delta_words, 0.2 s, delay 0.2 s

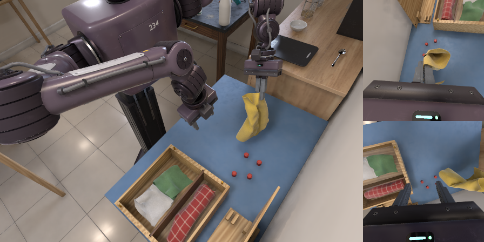R 9 565 417, 14 97 18, 74 -23 64, 58. L 211 587 515, -4 84 -55, -81 29 51, 2. Base. Camera 901, -8 80 59, 99 10 0

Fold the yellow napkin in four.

R down 1 near 1 cw 1 L right 2 tipaway 1 ccw 1 tipright 1 close 2 B500500500
